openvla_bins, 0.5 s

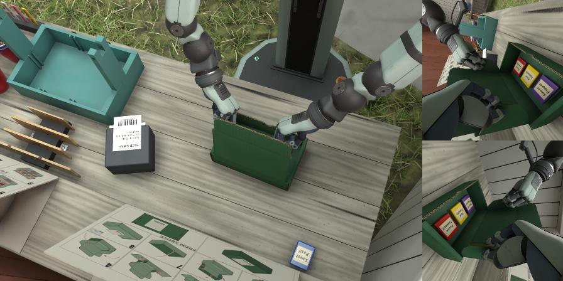R 24 -39 1050, -18 72 67, 79 51 -35, 0, tips 12 32 104, 19 41 105, 5 47 103, -9 37 47. L 178 19 1004, -7 78 63, 97 19 -14, 0, tips 15 -30 104, 20 -42 105, 5 -41 102, -8 -36 47. Base. Camera 1111, -10 -36 -93

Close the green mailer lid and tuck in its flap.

139 124 139 92 120 145 0 128 128 128 128 128 128 128 127 127 128 128 128 141 121 141 91 115 138 0 127 128 129 128 128 128 128 128 128 128 128 128 128 128 128
